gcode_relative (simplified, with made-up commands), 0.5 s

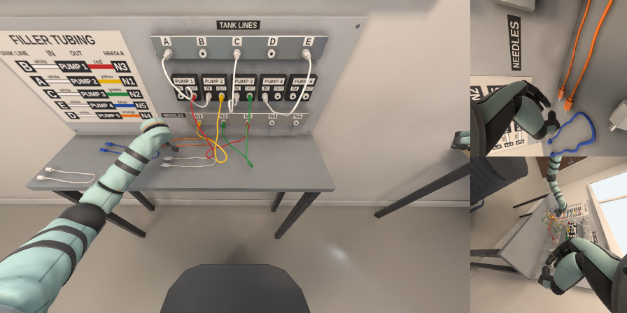R 346 -440 1149, 45 -12 -88, 26 97 0, 0, tips 15 31 91, 16 48 92, 6 37 63. L 607 342 910, 3 60 -80, -99 -8 -9, 3, tips 15 -28 91, 15 -51 92, 6 -37 63. Base. Head 0 43. Camera 138 -2 1370, 64 0 -77, 0 -100 0

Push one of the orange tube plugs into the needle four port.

T1 G91 G1 X-0.3 Y0.2 Z0.2
T2 G91 G1 X10.1 Y0.3 Z-14.7 A0.0 B0.0 C0.0 S12.3
T2 M100 (thumb) -0.1 0.6 -1.3
